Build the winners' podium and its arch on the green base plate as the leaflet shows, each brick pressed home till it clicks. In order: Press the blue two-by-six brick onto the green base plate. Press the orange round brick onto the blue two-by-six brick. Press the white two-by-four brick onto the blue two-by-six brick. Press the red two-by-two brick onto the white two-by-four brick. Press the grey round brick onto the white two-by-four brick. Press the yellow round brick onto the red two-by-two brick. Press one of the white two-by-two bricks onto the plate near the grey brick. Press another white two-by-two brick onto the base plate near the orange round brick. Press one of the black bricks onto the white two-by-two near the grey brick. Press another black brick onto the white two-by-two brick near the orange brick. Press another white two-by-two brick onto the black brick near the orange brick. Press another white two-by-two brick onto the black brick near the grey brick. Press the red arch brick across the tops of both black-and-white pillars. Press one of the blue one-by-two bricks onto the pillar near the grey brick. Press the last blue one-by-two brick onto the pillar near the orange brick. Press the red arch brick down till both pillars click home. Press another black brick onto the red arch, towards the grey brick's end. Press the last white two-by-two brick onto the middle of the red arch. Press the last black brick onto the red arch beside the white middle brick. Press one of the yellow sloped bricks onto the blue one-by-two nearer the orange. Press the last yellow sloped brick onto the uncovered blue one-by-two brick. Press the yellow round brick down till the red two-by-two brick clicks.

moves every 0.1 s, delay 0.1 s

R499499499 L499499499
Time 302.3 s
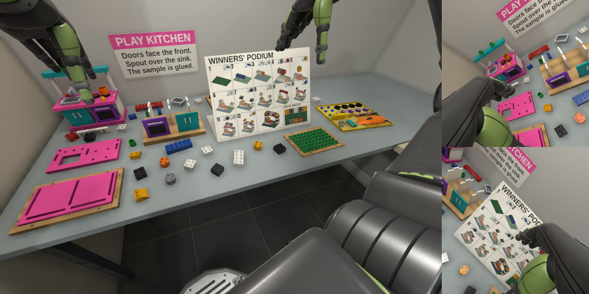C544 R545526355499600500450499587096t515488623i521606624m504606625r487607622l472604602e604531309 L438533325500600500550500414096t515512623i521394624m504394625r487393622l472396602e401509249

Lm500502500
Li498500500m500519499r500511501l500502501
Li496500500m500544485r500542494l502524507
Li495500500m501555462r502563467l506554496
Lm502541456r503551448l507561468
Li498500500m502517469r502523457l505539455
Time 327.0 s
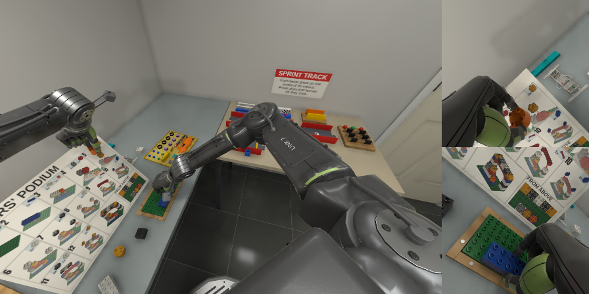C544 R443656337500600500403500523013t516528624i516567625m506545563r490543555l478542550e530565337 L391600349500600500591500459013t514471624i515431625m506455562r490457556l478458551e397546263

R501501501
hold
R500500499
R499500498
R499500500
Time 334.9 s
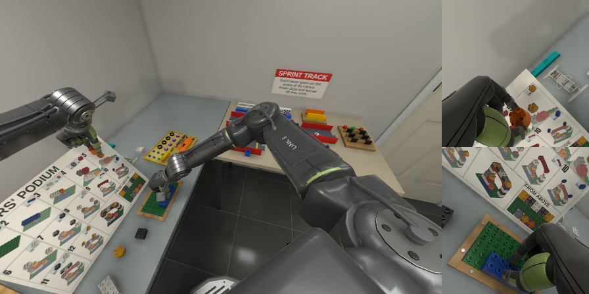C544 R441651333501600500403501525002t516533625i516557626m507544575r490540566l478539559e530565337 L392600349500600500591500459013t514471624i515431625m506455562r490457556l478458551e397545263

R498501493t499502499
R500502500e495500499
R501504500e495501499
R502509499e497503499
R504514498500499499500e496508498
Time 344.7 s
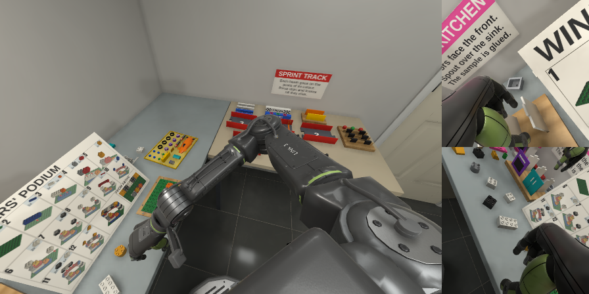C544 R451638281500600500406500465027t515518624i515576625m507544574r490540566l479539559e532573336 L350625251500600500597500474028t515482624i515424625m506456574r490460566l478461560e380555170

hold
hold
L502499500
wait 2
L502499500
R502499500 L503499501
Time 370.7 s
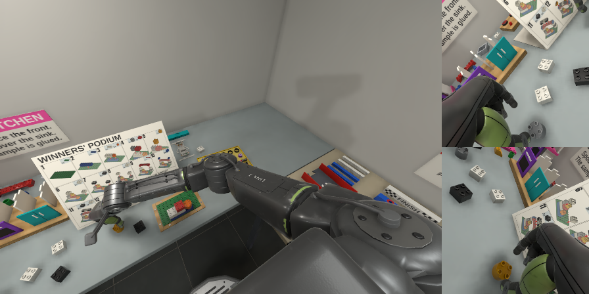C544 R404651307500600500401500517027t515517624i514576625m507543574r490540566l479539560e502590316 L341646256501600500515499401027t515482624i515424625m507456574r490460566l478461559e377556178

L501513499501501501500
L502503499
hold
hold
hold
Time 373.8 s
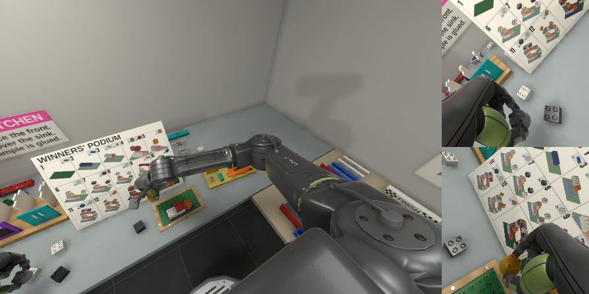C544 R438640329500600500411500545013t515528624i515567625m507543565r490540558l479540553e533586332 L368641268500600499525499403014t515473624i515434625m507456566r490460559l479459554e377556178

R545497528500510500500m500501498r499501499l500501499 L548498527500495500500m500499498l500499498
R545497528500509499500e539491503 L548498526501495500500
R545498528500509499500e538489501 L548498526501495500500m500499498r499499499l500499499
R544497528500510500500m500501499r500502499l500501499e538491498 L548498526500495500500
R544497527500510500500e537491496 L549498526500495500500
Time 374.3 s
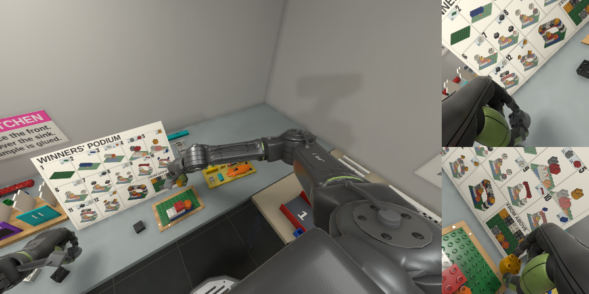C544 R462639345501600500421500561013t515528624i515567625m507545563r490541557l478541551e556583334 L394641283500600500534500406014t515473624i515434625m507455563r490459557l478458552e372559195

R545497528500509500500 L549499526500495500500r500498499l500500499e502516552
R543497527500509500500 L548499526500495500500
R540498525500509500500 L548498526500495500500
R533497520500507499500 L548498526500495500500
R525498514500505499500 L548499525500495500500e523513558
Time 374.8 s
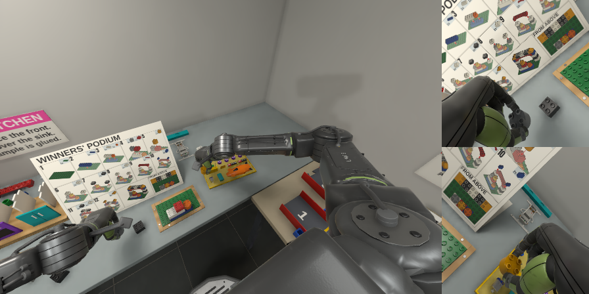C544 R484638360500600500432500574014t515528624i515567625m507545563r490543556l478542551e575578330 L420640298500600500543500410014t515473624i515434625m507455562r490457556l478458551e374567223

R513498508500503500500 L547499525500495501500e528511557
R504499502 L547498526500496501500e532511553
L546500525500496500500e534513546
L543503522500496500500e536515539
L529510514501497500500e527513525
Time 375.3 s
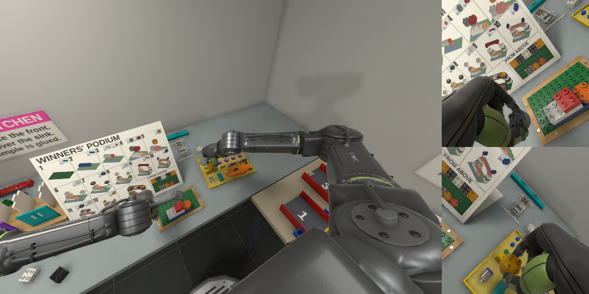C544 R489638362501600500435500576014t515528624i515567625m507545563r490543556l478542551e579576328 L445641312500600499551499414014t515473624i515434625m507455562r490457556l478458551e390574252

L514516507
L503512501
L500504499
hold
L500499499500500500500
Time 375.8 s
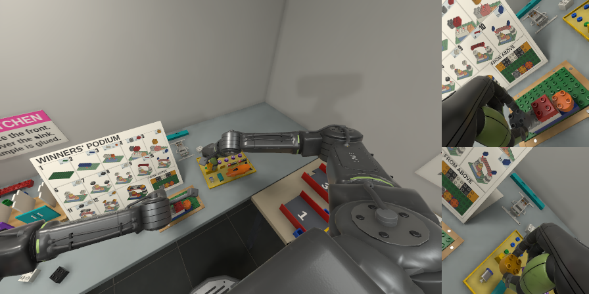C544 R489638362501600500435500576014t515528624i515567625m507545563r490543556l478542551e579576328 L451646315500600500553500415014t515473624i515434625m507455562r490457556l478458551e398579259

hold
hold
L498499498
R499499498 L497500497
hold
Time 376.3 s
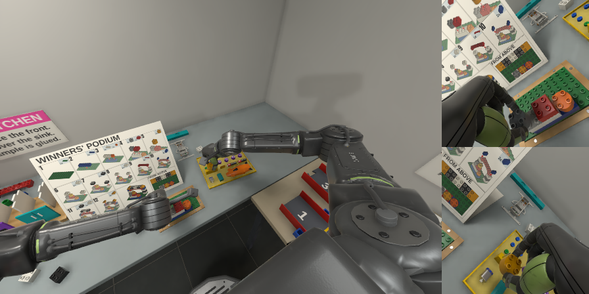C544 R489638362501600500435500576014t515528624i515567625m507545563r490543556l478542551e579576328 L451646315500600500553500415014t515473624i515434625m507455562r490457556l478458551e398579259

hold
hold
L504502501500499499500
L509505503t505463483
L507506502
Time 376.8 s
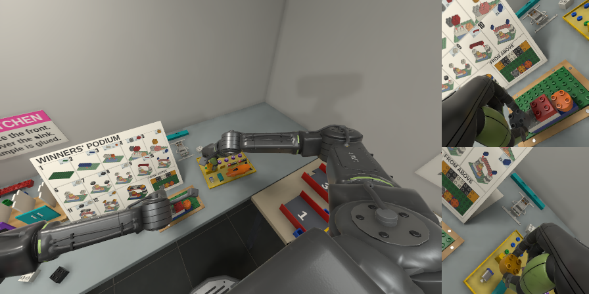C544 R489638362501600500435500576014t515528624i515567625m507545563r490543556l478542551e579576328 L452647316501600500553499415014t515473624i515434625m507455562r490457556l478458551e398579259

L502504501
L498502501
L498501501500500499500
L499501499
L501500497
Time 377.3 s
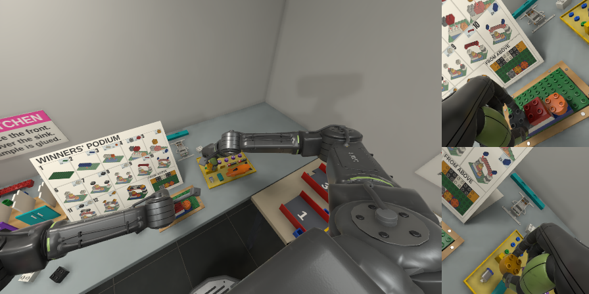C544 R489638362501600500435500576014t515528624i515567625m507545563r490543556l478542551e579576328 L453649317501600500553499415014t515473624i515434625m507455562r490457556l478458551e400581260

L501500498
L500500500
L499504499
L499508498
L498510497499500500500
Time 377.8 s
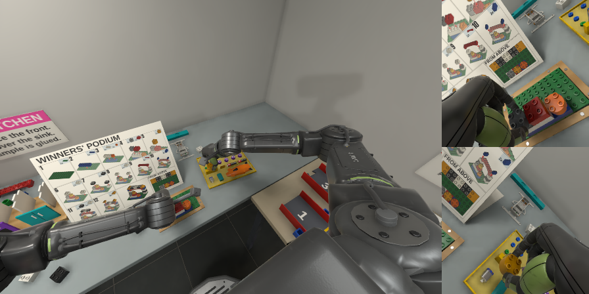C544 R489638362501600500435500576014t515528624i515567625m507545563r490543556l478542551e579576329 L453649317502600500553499415014t515473624i515434625m507455562r490457556l478458551e400581260

R499499499 L498510497
hold
hold
L499505498t503471490i505528489
L499502498t501490498i502510498e501498502
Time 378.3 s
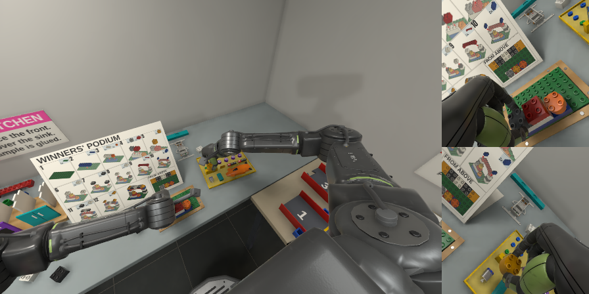C544 R488638363501600500435500576014t515528624i515567625m507545563r490543556l478542551e578577329 L453650318502600500553499415014t515474624i515434625m507455562r490457556l478458551e400582260

Rt505536484 L499501498500499500500t500501500i500499500e501499501
Lt500503500i500497500e501501500
L500502497500500500500t500504500i500495500
L500498498t500509500i500490500m500501505r500502503l501501504
L500485499t500507500i500491500m500502507r500501503l500501503
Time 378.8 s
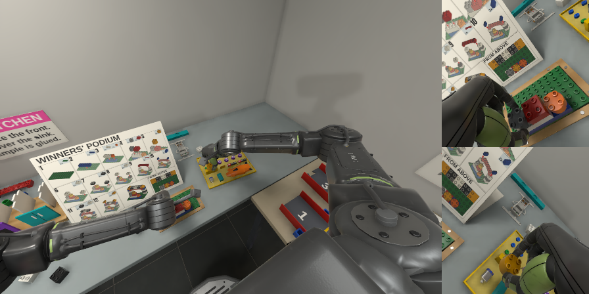C544 R489638362501600500435500576014t516528624i515567625m507545563r490543556l478542551e579576328 L453651317501600500553499416021t515478624i515430625m507455562r490457556l478458551e400582260

L497472498t500503500i500496500m500502508r500502506l501502505
L483468494500499500500m499500506r500501503l500501503e483479493
L468470489500498500500i500502500m499499505e474477483
L456480486500498500500i500501500r500500502l500500502e469481472
R498498497 L450490484500498500500e469487464
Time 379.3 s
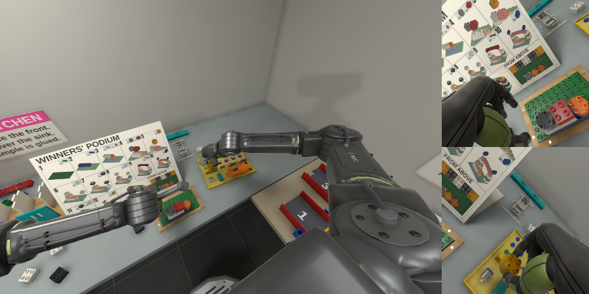C544 R489638362501600500435500576014t516528624i515567625m507545563r490543556l478542551e579576328 L443637314501600500555499416028t515483624i515424625m506456573r490459561l478460556e393574256

R492497489500501500500 L449496484500497500500r500500502e471489461
R485497479500503500500 L449498484r500500502l501500502e475489460
R478496469500504500500 L449500484500498500500r500500502e478492458
R473495463500504500500 L449500484500497500500e482492459
R471495459500504500500 L449499484r500501501e485489460
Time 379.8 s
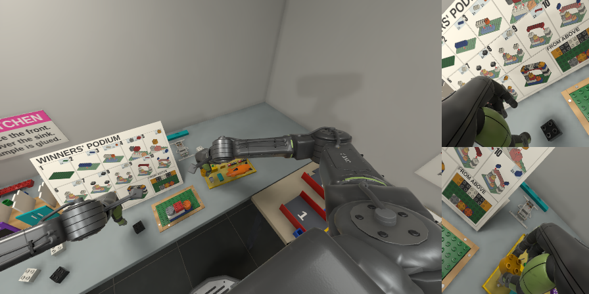C544 R481637352500600500438500579014t516528624i515567625m507545563r490543556l478542551e575579330 L416636306501600500559499419028t515483624i515424625m506456574r490459565l479461559e378568235

R470495459500505500500 L448498484500498500500r500501501
R470495459500505500500e460514504 L449499484500497500500
R471495460500505500500e458513502 L449499484500497501500
R473497462501504500500e458514499 L449499485500498501500
R476502466500504500500e461515496 L450499485500498500500
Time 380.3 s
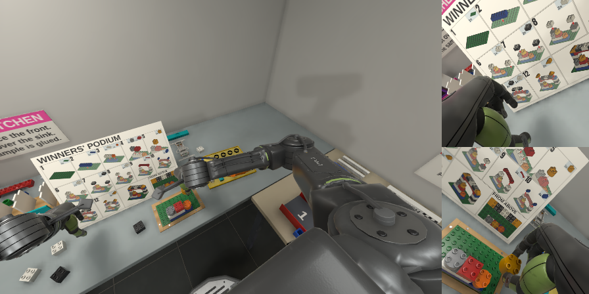C544 R465635331500600500446500584014t516528624i515567625m507545563r490543556l478542551e555587332 L387636298501600500562499422028t515483624i515424625m506456574r490460566l479461559e372563213

R485509478e475512495 L451502484500497500500
R495515490500501500500 L452508485501497501500
R500511497 L460518488501498501500
L470527491500498500500
L483528495
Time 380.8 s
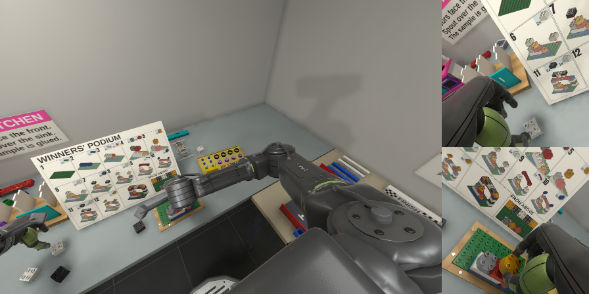C544 R460639323500600500449500586014t516528624i515567625m507545563r490543556l478542551e544593330 L362642290501600500565500424028t515483624i515424625m506456574r490460566l479461559e372562202

L495524498500499501500
L501513500
R502499500 L502503500
hold
hold
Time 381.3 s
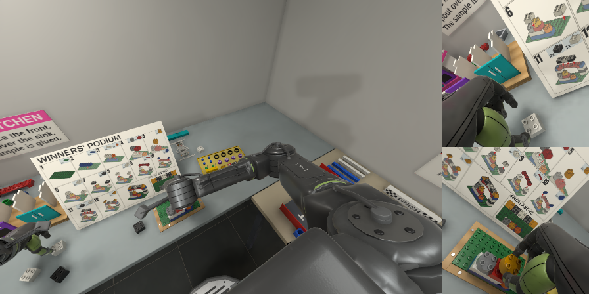C544 R460639323500600500449500586014t516528624i515567625m507545563r490543556l478542551e545593330 L359651289500600500566500425028t515483624i515424625m506456574r490460566l479461559e373566203

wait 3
R502499501 L502499500
hold
L502498500
hold
hold
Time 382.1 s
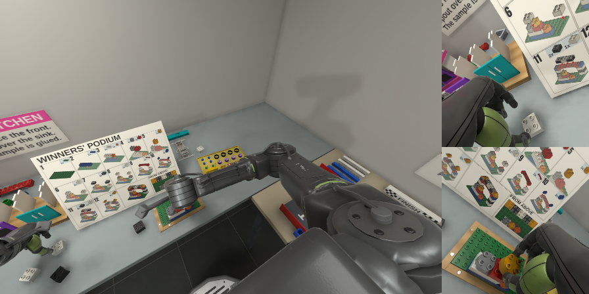C544 R460640323500600500449500586014t516528624i515567625m507545563r490543556l478542551e545593330 L359651289500600500566500425028t515483624i515424625m506456574r490460566l479461559e372566203

R501505497501499500500
R502510495
R503508497
R503502500500499501500
R502500501
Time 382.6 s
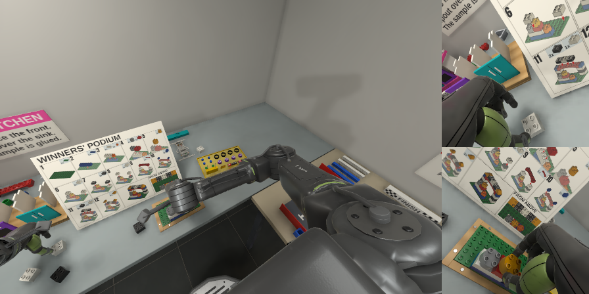C544 R460642322500600501448499585014t516528624i515567625m507545563r490543556l478542551e545594329 L359651290500600500566500425028t515483624i515424625m506456574r490460566l479461559e372566203

R499500500500500500500
R500500501
R502500502
R503504501
R502508499
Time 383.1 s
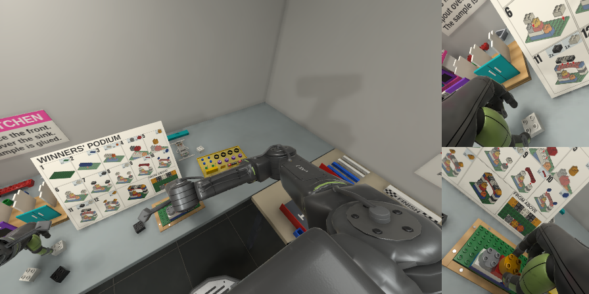C544 R460643323500600501447499585014t516528624i515567625m507545563r490543556l478542551e546594329 L359651290500600500566500425028t515483624i515424625m506456574r490460566l479461559e372566204

R503510499499500499500
R503511499t503535485i507463482
hold
R503510499t504536484i507464483
hold
hold
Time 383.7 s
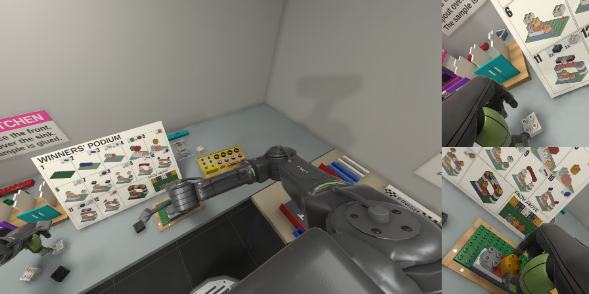C544 R460644323500600501447499585014t516527624i515567625m507545563r490543556l478542551e546595329 L359651290500600500566500425028t515483624i515424625m506456574r490460566l479461559e372566204

R503505498t501520494i503481494 L503507499
R502500498500500499500t499500500i500499500 L504515498e501505503
Rt500498500i500502500 L503517499t500493499i500507499r500500499e501505506
Rt500496500i500503500 L502515499t500496500i500505500r500500501e501506506
R502500498t500491500i500508500m500499503r500499502l500499501 L502512498t500496500i500504500
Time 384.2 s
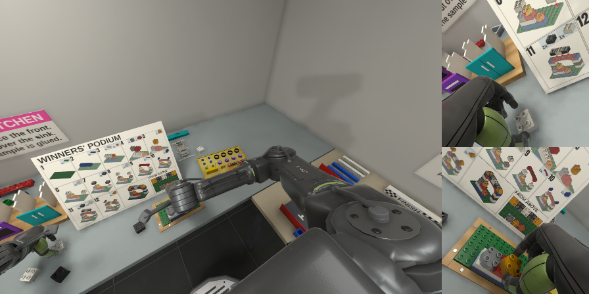C544 R460644323501600501447500585017t515525624i515569625m507545563r490543556l478542551e546595328 L360658289500600500566500425023t515480624i515427625m506456574r490460565l479461559e373568205

R502496498t500491500i500509500m500499506r500497503l501497503 L501508499t500498501i500503501r500500501
R501484499500500501500t500495500i501505500r500498506l500499504e498492504 L501503500t500497500i500504500
R503472502i501500500m499500506r500499504l500499503e500486508 Lt500497500i500505500
R513464509500499500500i500498500m499500505l501499506e513480511 Lt500496500i500506500
R524462516500497500500m500499505r500500502 L501496500t500499500i500503500
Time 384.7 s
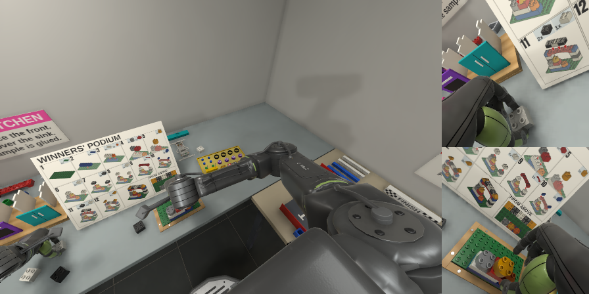C544 R461636323500600501447499585028t515517624i515576625m506544570r490540561l478540555e546592330 L360661289500600500566500425018t515476624i515432626m506456574r490460567l479461559e373570206

R533465522500497500500r500500502 L501484500t501484496i502516495m500500499r500500498l500500499
R538470525499497500500m500500502r500500502 L504471500t503470489i505529488m500500497r500500497l500500497
R539474525499497500500r500500502 L513462504500502500500t504462484i506535483r500500497
R537478524500497500500r500500502 L524460510500503500500m500500497r500500497
R530483520500497500500r500500502 L536469517500503500500t508464485i497535482m500500497r500500497l501499498e499492512
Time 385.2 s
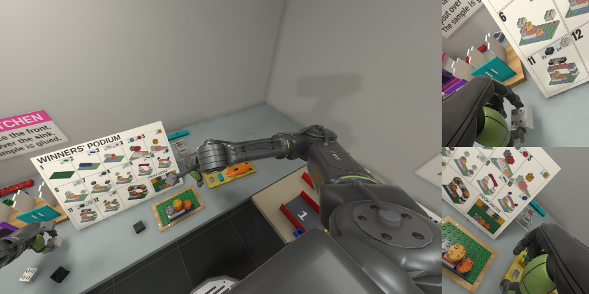C544 R479619335500600500442500582027t515517624i515576625m506544574r490540564l479539559e566579333 L363648290500600500565500424013t511473623i521434626m506456571r490460563l479460557e372566203

R522487515 L545482521500503500500t511464485i503536482m500500497r500500497l501499498e500497523
R511493508 L549493523m500500497r500500497l501499498e502504531
R504497502 L550498523500502500500t509463484i505535483m500500497r500500497l500500498e504507535
L550499522500503500500e506507537
L550499522500503500500m500500497r500499498l500500498
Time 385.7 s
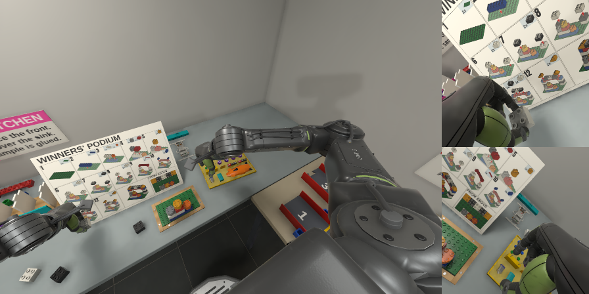C544 R487615341500600500440500580027t515517624i515576625m506544574r490540566l479539559e578573330 L388642302500600500562500421014t517474624i515435625m506456566r490460559l479460553e373565215

L551499522500503500500
L551499523500503500500
L550499523500503500500t502463484m500499498r499499499l500499499e518508543
L550500523500503500500e521507543
L549502523500503500500e525508542
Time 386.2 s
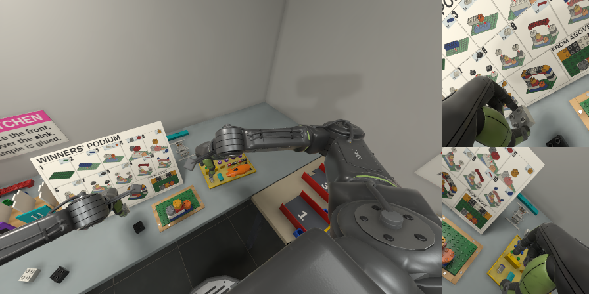C544 R487615341500600500440500580027t515517624i515576625m506544574r490540566l479539559e578573330 L416642315500600500557500418014t518474624i515434625m506455563r490459557l479459552e379570237

R500499499 L548506522500503500500r500499499
L542516519
L533525515500502500500
L519528508
L506525502501501500500e510513504
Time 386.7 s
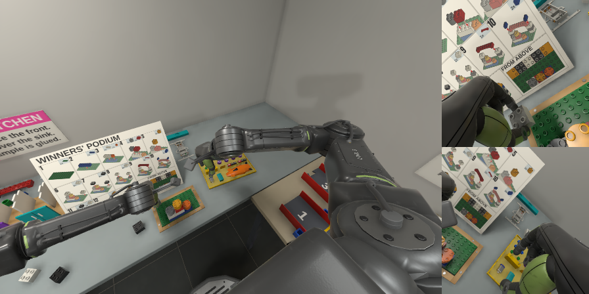C544 R487615340500600500440500580027t515517624i515576625m506544574r490540566l479539559e578573330 L437650326500600499553500415015t518474624i515434625m506455562r490458556l478458551e394578255

L500514498
L499503498t501463484r500499499
hold
hold
hold
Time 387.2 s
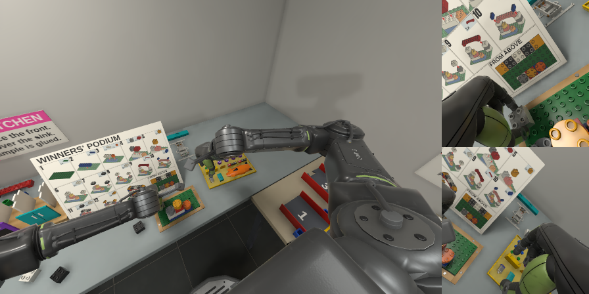C544 R487615340500600500440500580027t515517624i515576625m506544574r490540566l479539559e578573330 L438656326500600500553500415015t517474624i515434625m506455562r490457556l478458551e397582257

hold
L498499499
R499499498
hold
R499499498 L499499498
Lt501463484
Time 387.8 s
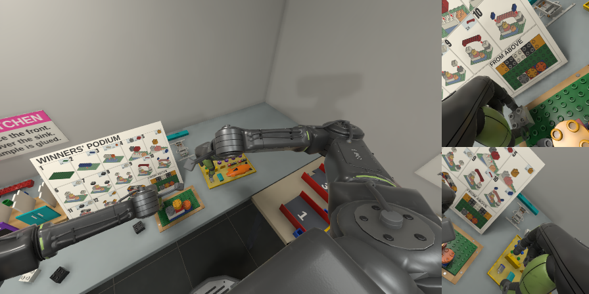C544 R487615340500600500440500580027t515517624i515576625m506544574r490540566l479539559e578573330 L438656326500600500553500415015t517474624i515434625m506455562r490457556l478458551e396582256

hold
L499501499499501500500
L498504499498503500500
L498505498498504500500
L499505498
